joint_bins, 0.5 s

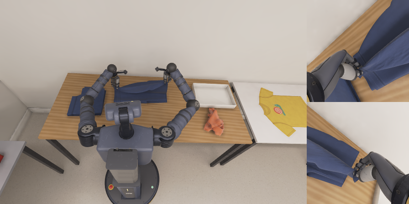R joints 83 43 -55 87 65 -98 34, 611 -263 192, -19 0 -98, 98 0 -19, 0, tips 17 40 124, 21 54 125, 5 49 125, -12 47 121, -28 49 110. L joints 72 21 -51 70 55 -105 35, 619 152 85, -45 0 -89, -89 0 45, 1, tips 16 -35 125, 22 -52 126, 3 -50 125, -13 -47 122, -27 -49 109. Torso joints 577. Base. Camera -324 -88 1152, 60 -6 -80, -1 -100 7

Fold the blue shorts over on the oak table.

124 109 121 86 117 147 108 0 128 128 128 128 128 128 128 128 128 128 128 128 128 128 128 128 123 126 112 127 134 120 0 128 128 128 128 128 128 128 128 128 128 128 128 128 128 128 128 128 128 128
